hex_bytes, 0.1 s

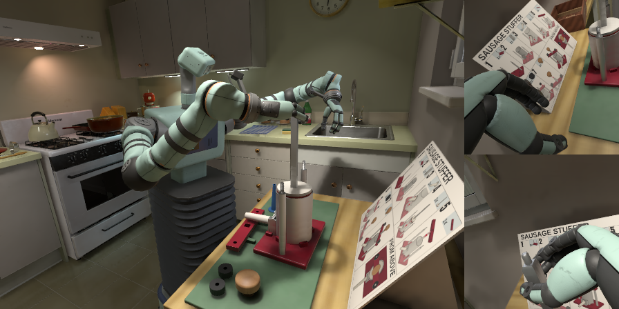R 144 92 612, 53 40 74, 82 -2 -58, 23, tips 13 22 104, 18 57 106, 4 57 105. L 341 187 910, -33 94 -9, -27 0 96, 39, tips 13 -13 104, 18 -65 106, 4 -65 105. Base. Camera 448, -2 28 96, 100 6 0

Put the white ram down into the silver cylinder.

800800800800800800C9C80181A8078007DA8008007DA800800800800800800800816800800800800800800800800800800800800
